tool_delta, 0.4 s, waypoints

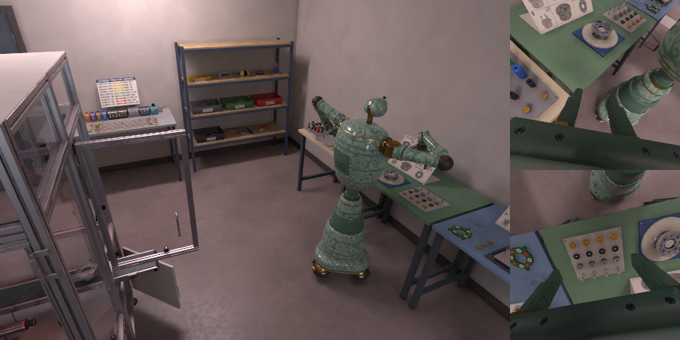R 1155 1012 1902, 8 100 4, -39 0 92, 110. L 765 1096 2536, 62 65 -45, -59 0 -81, 40. Base. Camera 2198, 0 49 87, 100 0 0

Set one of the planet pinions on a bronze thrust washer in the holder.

R501499523 L483501515 B500500500
